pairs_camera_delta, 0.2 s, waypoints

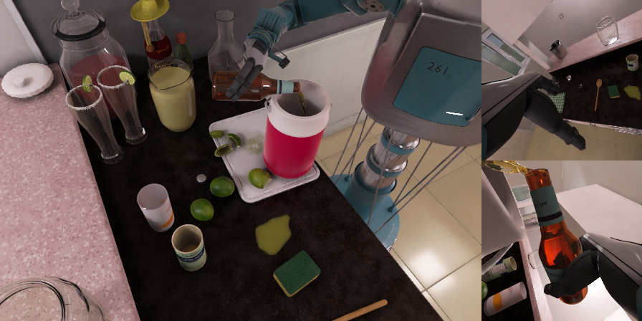R -16 -150 751, -57 82 11, 9 19 -98, 46, tips 15 9 125, 20 67 125, 5 73 125. L 403 -182 401, -2 59 81, 40 -74 54, 96, tips 15 12 123, 21 -106 124, 4 -106 125. Camera 808, 2 -58 -81

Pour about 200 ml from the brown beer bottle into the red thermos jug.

R: position x=+0 y=-2 z=-1 rotation rx=+0.0 ry=-0.3 rz=+0.3 grip=-15 thumb thumb_x=+1 thumb_y=+19 thumb_z=-1 index index_x=+0 index_y=-14 index_z=-4 middle middle_x=-1 middle_y=-8 middle_z=-3 | L: position x=+0 y=+0 z=+0
